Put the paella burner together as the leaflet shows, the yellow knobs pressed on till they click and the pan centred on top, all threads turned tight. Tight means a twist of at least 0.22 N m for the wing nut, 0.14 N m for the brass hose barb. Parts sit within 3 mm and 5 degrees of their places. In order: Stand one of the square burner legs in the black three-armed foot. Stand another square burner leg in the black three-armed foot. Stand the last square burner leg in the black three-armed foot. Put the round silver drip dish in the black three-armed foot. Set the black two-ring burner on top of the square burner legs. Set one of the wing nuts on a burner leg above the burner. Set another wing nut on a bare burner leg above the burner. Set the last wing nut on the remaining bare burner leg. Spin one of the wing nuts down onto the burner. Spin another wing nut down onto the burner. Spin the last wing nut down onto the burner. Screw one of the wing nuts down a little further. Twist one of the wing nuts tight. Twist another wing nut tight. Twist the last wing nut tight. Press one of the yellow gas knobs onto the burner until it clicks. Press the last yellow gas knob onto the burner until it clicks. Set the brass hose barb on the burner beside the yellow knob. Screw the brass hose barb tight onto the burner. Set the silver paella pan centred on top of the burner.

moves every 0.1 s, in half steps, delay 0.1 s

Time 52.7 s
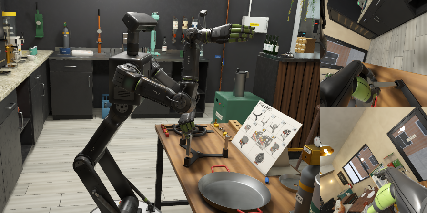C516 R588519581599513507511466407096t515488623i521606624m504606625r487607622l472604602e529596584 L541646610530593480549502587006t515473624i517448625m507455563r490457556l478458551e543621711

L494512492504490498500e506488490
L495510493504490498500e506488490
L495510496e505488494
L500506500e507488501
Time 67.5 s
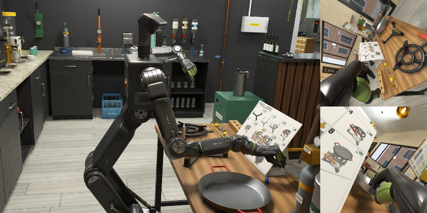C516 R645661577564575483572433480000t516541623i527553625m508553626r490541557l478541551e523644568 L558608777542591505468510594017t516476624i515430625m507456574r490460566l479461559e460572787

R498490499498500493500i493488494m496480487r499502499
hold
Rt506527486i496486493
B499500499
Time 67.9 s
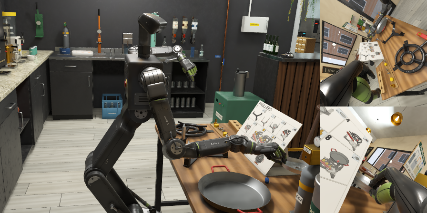C516 R645658577569570482567428482000t514542623i524553625m506554627r490543556l478542551e521645570 L558608777542591505468510594017t516476624i515430625m507456574r490460566l479461559e460571787

B493500493
B481501483
B467503470
R488492495 B455504459
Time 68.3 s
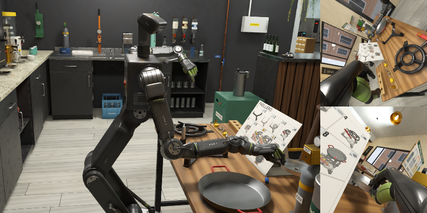C516 R641658574568570480567429480000t514542623i525553625m506554627r490543556l478542551e516645569 L558609775542591504470510595017t516476624i515430625m507456574r490460566l479461559e459571787

B447505451
B441506447
B439506445
B441506446
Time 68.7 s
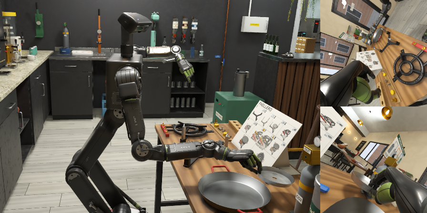C516 R605658550565570471563428471000t514542623i525553625m506554627r490543556l478542551e481646563 L550608761543590498484510598017t516476624i515430625m507456574r490460566l479461559e455571787

Rt507527487m498479487 B445506449
B453505456
B464503466
B477501479
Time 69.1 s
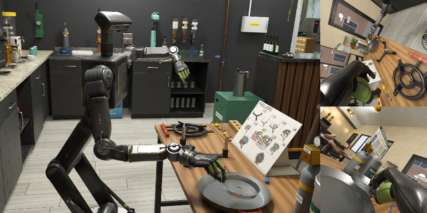C516 R564657531560570461558428462000t515541623i525553625m507554627r490543556l478542551e445645562 L542608748542590492499510600017t516476624i515430625m507456574r490460566l479461559e453572788

B491500492
hold
hold
hold
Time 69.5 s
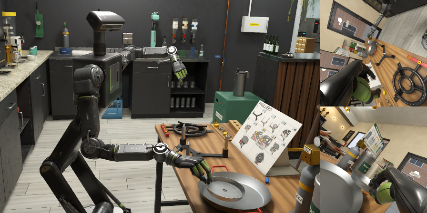C516 R554657527559570459557428460000t515541623i525553625m507554627r490543556l478542551e435645563 L540608745541591490502510600017t516476624i515430625m507456574r490460566l479461559e452572788

hold
L490494499
Rt508527487i495485493m498479486
hold
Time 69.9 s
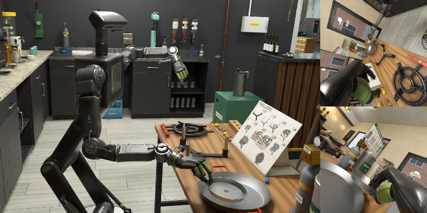C516 R554658527559570459557428460000t515541623i525553625m507554626r490543556l478542551e435646563 L540608745541591490502510600017t516476624i515430625m507456574r490460566l479461559e452571788

hold
hold
R493492523500496500500
R489486549500492500500
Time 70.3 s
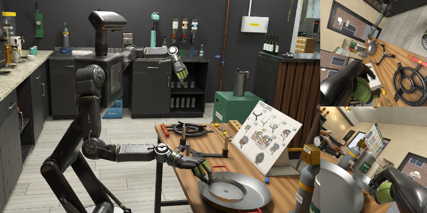C516 R554658527559570459557428460000t515541623i525553625m506553626r490543556l478542551e435645563 L541608744541591490502510599017t516476624i515430625m507456574r490460566l479461559e452572788

R487482576498488499500
R486480596498484499500
R484478605500484500500i494484492e479508509
R485476606500482500500
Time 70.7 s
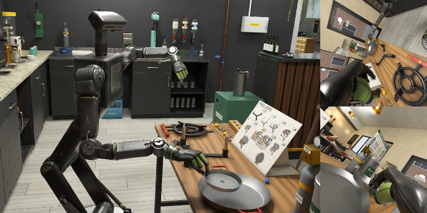C516 R552655542562570464560428465000t516541623i525553625m506553626r490543556l478542551e431647565 L540608745541591490502510600017t516476624i515430625m507456574r490460566l479461559e452571788

R484476605501482498500
R484476608501482498500m499483488
R484476605500482500500t499525487m499488492
R485476606500482500500t493520489m500498500e500508518
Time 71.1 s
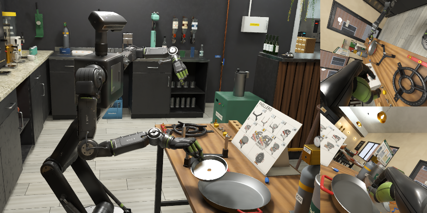C516 R550650566566570472564428473000t527549621i517553624m505540618r490543556l478542551e428649568 L540608745541591490502510599017t516476624i515430625m507456574r490460566l479461559e452572788

R484478608500482500500t490507496i502492497e504508520
R484478608500482500500i502493497e508510528
R484478605500482500500e511510530
R485476606500482500500t490507496i501491496m500499500e514510533
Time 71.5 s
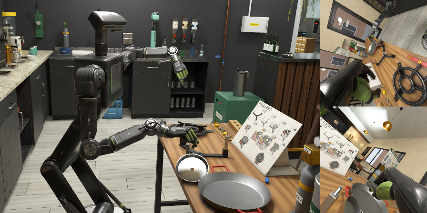C516 R546645593569570482568428483000t531560615i520547622m505538617r490543556l478542551e429652575 L540608745541591490502510599017t516476624i515430625m507456574r490460566l479461559e452572788

R485478606500482500500m500499500e517510538
R485478606500482500500e519510540
R485476606501482498500t486508497i498494497m500501501r500501499l500500499e522508542
R485476603501482498500t485501502i498499499m500504503r500501498l500501498e529502530
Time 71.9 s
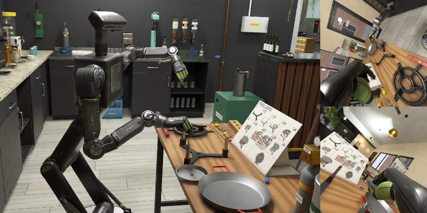C516 R544641613571570489569428491000t534557616i523545622m505537617r490543556l478542551e432654582 L540608745541591490502510599017t516476624i515430625m507456574r490460566l479461559e452572788

R485484600500482500500t484493506i499503500m501508505r500501498e544492507
R487496592502484501500t484485508i501507501m501510505r500501498l500501498e546490502
R491522566502490501500t485484508i501507501m501507504r500500501l501499501e521498510
R493542539500494500500r500499503l501498503
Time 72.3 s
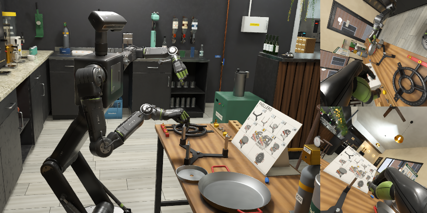C516 R541639637572570499570428500000t532555619i521546621m506546623r490544554l477543549e440653586 L540608745541591490502510599017t516476624i515430625m507456574r490460566l479461559e452572788

R494556516500496500500t486486506i500507503r500498505l501498504
R496560505t487486505i500507503l501499504
R498562499i500507503r500499503
R498562499t488485504i500507503
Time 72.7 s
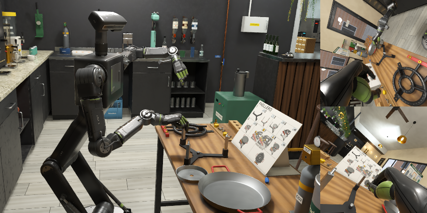C516 R540651641571570500570429501000t531554619i520547621m506548624r490542559l479541553e435655587 L540608745541591490502510599017t516476624i515430625m507456574r490460566l479461559e452572788

R498560499i499507503e485502503
R498560499t489485505l500499501
R497556497t490486505i499508504
R497546497
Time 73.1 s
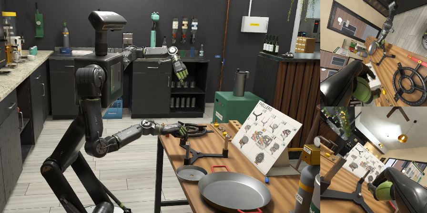C516 R541665641571570501570429502000t530553618i519546621m506548625r490541560l478540555e431655588 L540608745541591490502510599017t516476624i515430625m507456574r490460566l479461559e452571788

R498524499t491487504i499508503
R498506499i499508503
Rt492488504
Rt492489504
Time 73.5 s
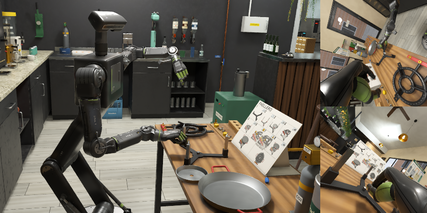C516 R541669641572570501570428501000t529549619i519547622m506548625r490541560l478540555e431655589 L540608745541591490502510599017t516476624i515430625m507456574r490460566l479461559e452571788

R495496496t496478505i498516504m500512501r500499503l500500502
R484490481500500503500t496476504i498520503m501518502
R467482461500500506500t494485502m500512500
R444474436501500511500t494495500i499510501m500505499r500500502l501500502e464486432
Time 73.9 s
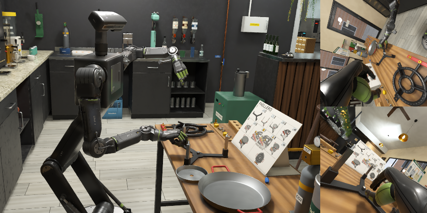C516 R539669640571570501570429501015t525530624i517560626m506560626r490540562l478540556e430655588 L540608745541591490502510599017t516476624i515430625m507456574r490460566l479461559e452571788

R430468416500500516500t495500500r500500502e455476408
R426468402500500518500t497501500i499504500r500500502e453462396
R430474392500502521500t498501500r500500502l500500501e455448390
R450486383499502526500t498502500e473434384
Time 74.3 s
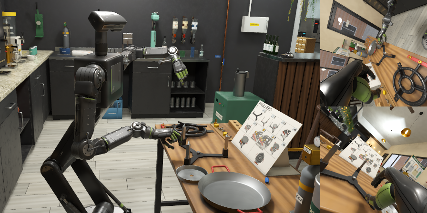C516 R524662620562579501579438501027t518525624i517568626m506567626r490540565l479540558e418647563 L540608744541591490502510599017t516476624i515430625m507456574r490460566l479461559e452571788

R477500377499502528500l500499501e493422388
R511514377501502527500e513420403
R533526388500502524500t499501500
R536526412500502518500
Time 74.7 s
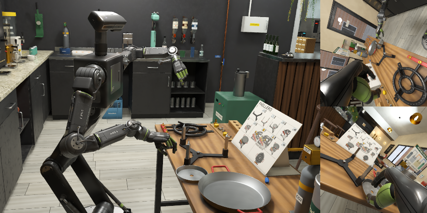C516 R519663599548588500588452501025t517527624i517568626m506567626r490540566l478539559e418635547 L540608745541591490502510599017t516476624i515430625m507456574r490460566l479461559e452571788

R526518443501500511500
R512508471
R501502490
hold
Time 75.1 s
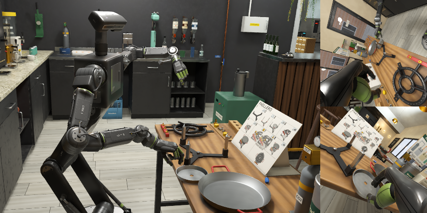C516 R525668585539592501592461500025t516528624i517568626m506567626r490540566l478539559e421627540 L540608745541591490502510599017t516476624i515430625m507456574r490460566l479461559e452571788

hold
R502516501
R504534501
R506546500
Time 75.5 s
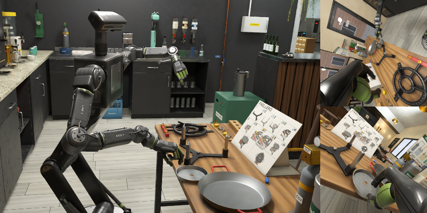C516 R525670585539592500592461500025t516528624i517568626m506567626r490540566l478539559e421629541 L540608745541591490502510599017t516476624i515430625m507456574r490460566l479461559e452571788

R507546498t499500500
R506540500
R504530501
R501516498
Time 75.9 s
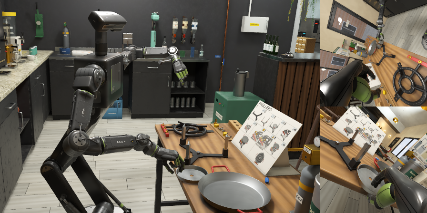C516 R527680585539592500592461500025t515528624i517568626m506567626r490540566l478539559e421633545 L540608745541591490502510599017t516476624i515430625m507456574r490460566l479461559e452571788

hold
hold
R498498499t500503501i501500501m501494500
hold
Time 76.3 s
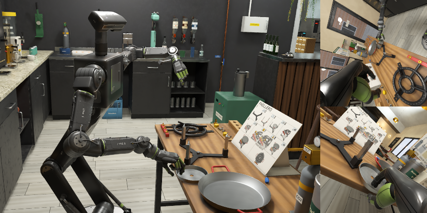C516 R527681585539592500592461500024t515528624i517568626m506567626r490540566l478539559e421634545 L540608745541591490502510599017t516476624i515430625m507456574r490460566l479461559e452571788

Rt500504500i500499500m501493499
Rt500505500i500498500m500492499
Rt500505500i499498500m500493499
Rt500504500m500493499
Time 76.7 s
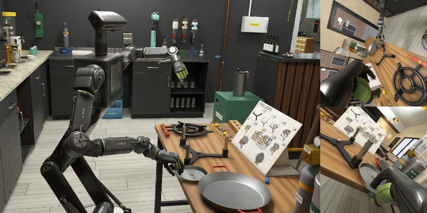C516 R527681585539592500592461500014t515533625i518563626m506561626r490540566l478539559e421634546 L540608745541591490502510599017t516476624i515430625m507456574r490460566l479461559e452571788

Rt500505500i499500500m500493499
Rt500505500i500500501m500493499
Rt500505500m500498499
Rt500505500i500500501
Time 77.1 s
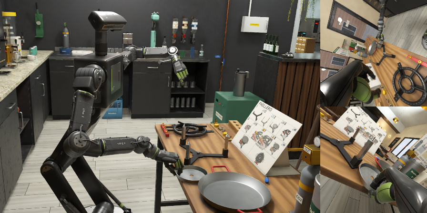C516 R527681585539592500592461500005t515538625i518560626m506556627r490540566l478539559e421634546 L540608745541591490502510599017t516476624i515430625m507456574r490460566l479461559e452571788

Rt500500499i501497500
Rt500500499i502495499
Ri502494499
Rt500508498i501497498m500496498
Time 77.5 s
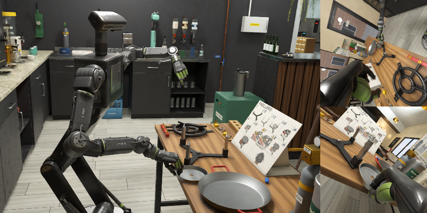C516 R527681585539592500592461500003t515539624i520556626m506557626r490540566l478539559e421634546 L540608745541591490502510599017t516476624i515430625m507456574r490460566l479461559e452571788

Rt502520492i500492496m499491495r500500498l501501498
Rt504531485i498487493m499486492r500500497
Rt504532483i498484493m499484491r500500497l501500497
Rt504531484r500500497l500500497
Ri503485494r500500497
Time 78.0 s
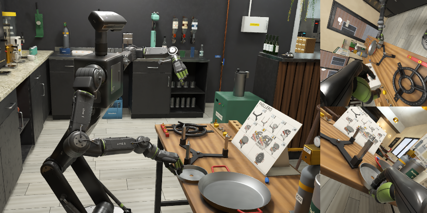C516 R527681586539592500592461500000t515542624i516555624m505555625r490540563l479539557e421634546 L540608745541591490502510599017t516476624i515430625m507456574r490460566l479461559e452571788

Rm500486492r500500497l500500498
Ri503484493r500500497l501501498
R497498500
R492492503499502489500t502530484i502483493r500501497l500501498
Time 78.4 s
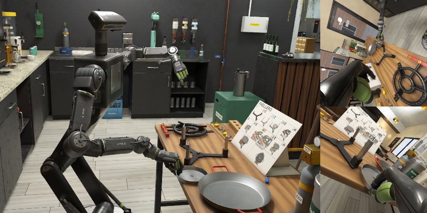C516 R527681585539592500592461500000t516542624i518555625m505555624r490540560l479540554e421634546 L540608745541591490502510599017t516476624i515430625m507456574r490460566l479461559e452571788

R488486508501502477500e459520523
R486484507501500472500
R489480504501500469500m500486493r499501499l500501499
R490482502500500466500
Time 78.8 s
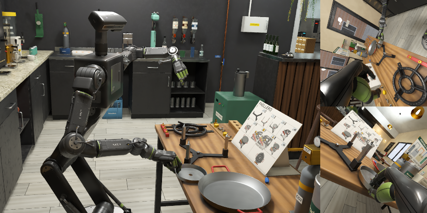C516 R526678587553585500585447500000t518542624i524556625m506555625r490541557l479541552e411639552 L540608745541591490502510599017t516476624i515430625m507456574r490460566l479461559e452572788

R492482501500500466500
R494484500501500469500t498529485r500501499
R494486500499500473500
R494496498
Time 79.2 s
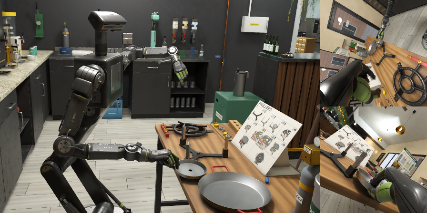C516 R525674587571570501570429500000t519543623i525556626m510556626r490542556l478542551e399649575 L540608745541591490502510599017t516476624i515430625m507456574r490460566l479461559e452572788

R495498496500500494500
hold
Ri495481491m495485491r500501500
R500498500
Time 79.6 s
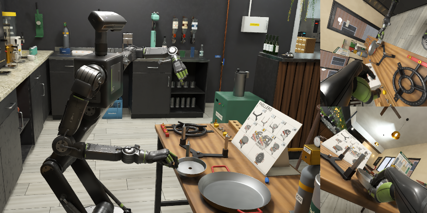C516 R525674587574567500567426500000t519543623i525556626m509556626r490542556l478542551e398650579 L540608745541591490502510599017t516476624i515430625m507456574r490460566l479461559e452572788

hold
R504486498497500500500m502484491
R505466494493500502500e517474417
R512450489490502502500e533460388
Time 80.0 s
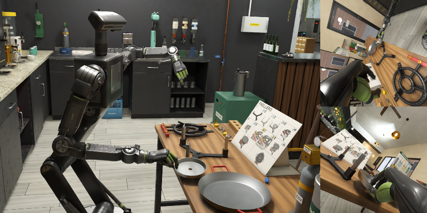C516 R525673587574568500568426501000t518543623i523557626m502555625r490543556l478542551e399649577 L540608745541591490502510599017t516476624i515430625m507456574r490460566l479461559e452572788

R521442491489500504500e549456394
R534436497492500503500
R548428502
R555424513
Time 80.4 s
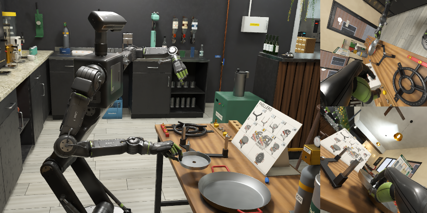C516 R530662586572569495569428505000t518543623i523557626m502555625r490543556l478542551e408641556 L540608744541591490502510600017t516476624i515430625m507456574r490460566l479461559e452572788

R550422527t497529485i496479490m503484490
R536426550
R522434572
R511452591e563524541
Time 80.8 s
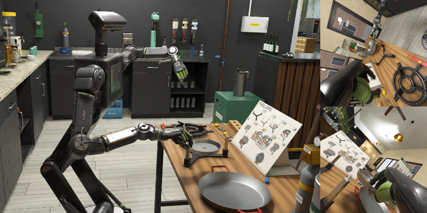C516 R541645594572570494570429505000t518541624i527555625m503555625r490543556l478542551e428640552 L541608745541591490502510600017t516476624i515430625m507456574r490460566l479461559e452572788

R503474603
R501490606t497532483i492480490
R501498609
R501498609e536534589
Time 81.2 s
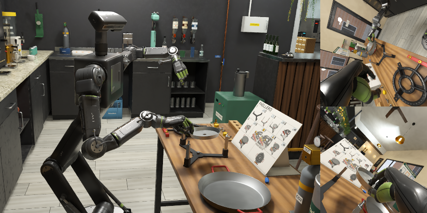C516 R542640616572570494570429505000t517541624i525555625m503555625r490543556l478542551e438648569 L540608745541591490502510600017t516476624i515430625m507456574r490460566l479461559e452571788

R499500608
R498510594
R498528570
R497546540
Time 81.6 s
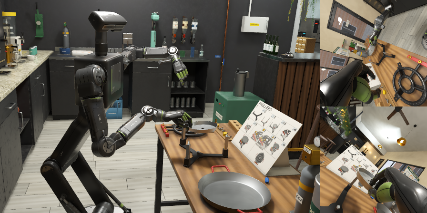C516 R543642638572570494570429505000t517541624i524555625m502555625r490543556l478542551e442653586 L540608745541591490502510599017t516476624i515430625m507456574r490460566l479461559e452572788

R497554516e487506512
R496558505e486502501
R498560499
R498560499
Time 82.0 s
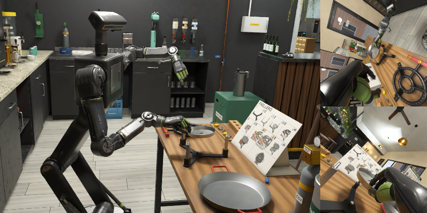C516 R543653641572569494570428505000t517541624i524555625m502555625r490543556l478542551e439654587 L540608745541591490502510600017t516476624i515430625m507456574r490460566l479461559e452572788

R498558499
R496556499
R497550497
R497534497
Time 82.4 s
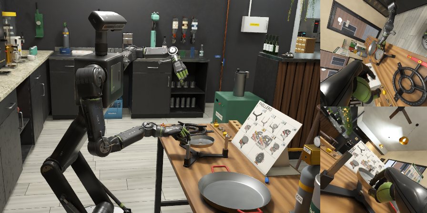C516 R543666642572569494570428505000t517541624i524555625m502555625r490543556l478542551e436654589 L540608745541591490502510599017t516476624i515430625m507456574r490460566l479461559e452571788

R497514497
hold
hold
hold
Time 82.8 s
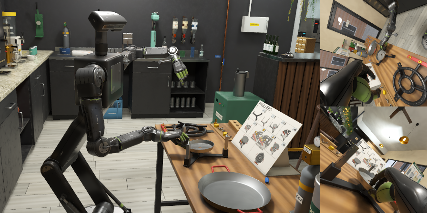C516 R543671641572569494570428505000t517541624i524555625m502555625r490543556l478542551e435655589 L540608745541591490502510599017t516476624i515430625m507456574r490460566l479461559e452571788

R495504496505500512500
R491512495510500522500
R493508496507500517500
R496502499
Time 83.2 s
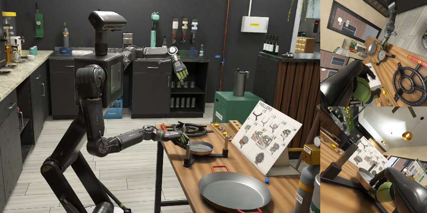C516 R542673641566575497575434503000t517541624i524555625m502555625r490543556l478542551e435655589 L540608745541591490502510599017t516476624i515430625m507456574r490460566l479461559e452571788

R498504499
R498510499
R498512499
R497510500e504500498
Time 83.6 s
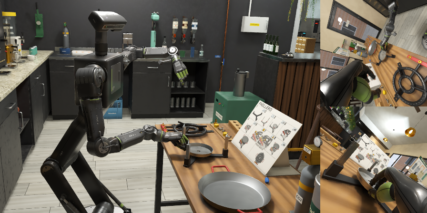C516 R542675641563577498577437502000t517541624i524555625m502555625r490543556l478542551e435655589 L540608745541591490502510599017t516476624i515430625m507456574r490460566l479461559e452571788

R497506497e504500495
hold
R498498499
hold
